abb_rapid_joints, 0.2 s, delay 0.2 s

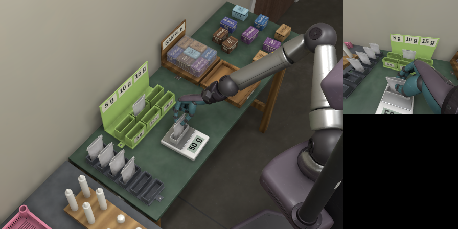R joints 30 70 53 105 -141 0 116, 515 248 117, -24 55 -80, 91 42 1, 9, tips 15 33 125, 24 57 126, 6 58 126, -10 40 66, -21 39 59. Torso joints 758. Base. Camera -320 757 1497, 51 -29 -81, -49 -87 0
MoveAbsJ [30.3,69.6,53.3,105.3,-141.5,0.1,116.2], vmax, fine, tool0;
g_MoveTo 9.5;
Set_thumb [14.8,33.0,124.7];
Set_index [24.2,56.9,126.0];
Set_middle [6.1,58.1,125.9];
Set_ring [-9.6,39.9,66.0];
Set_little [-21.1,38.8,59.3];
Set_torso [757.8];
Set_base [0.0,0.0,0.0];

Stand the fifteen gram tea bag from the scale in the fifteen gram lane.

MoveAbsJ [30.0,65.8,53.1,106.1,-139.5,-1.5,117.3], vmax, fine, tool0;
g_MoveTo 0.0;
Set_thumb [15.8,41.5,121.8];
Set_index [23.3,53.9,124.2];
Set_middle [6.1,54.7,124.0];
Set_ring [-9.6,39.9,63.0];
Set_little [-20.1,38.8,56.3];
Set_base [-0.2,0.0,0.0];
